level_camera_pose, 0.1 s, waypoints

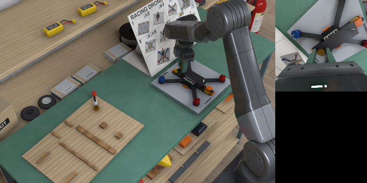R 208 1075 1172, 0 100 -1, 26 -1 -96, 33. Base. Camera 2004, 1 73 69, 100 -1 0
R552769543500600499526499404033 B500500500

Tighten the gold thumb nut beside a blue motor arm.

R552769543500600499568499427033 B500501500
